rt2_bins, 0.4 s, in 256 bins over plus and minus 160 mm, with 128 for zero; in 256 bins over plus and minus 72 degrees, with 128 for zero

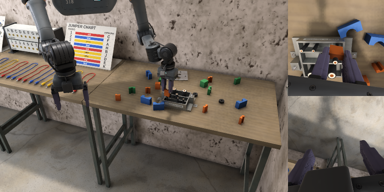R 565 -81 259, 0 0 -100, 0 -100 0, 94. L 315 361 115, 0 0 -100, -68 -73 0, 28. Base. Camera 1351 55 775, -83 14 -55, 19 98 -3

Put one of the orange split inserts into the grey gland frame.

0 128 128 128 128 128 128 0 124 128 128 128 128 143 255 128 128 128
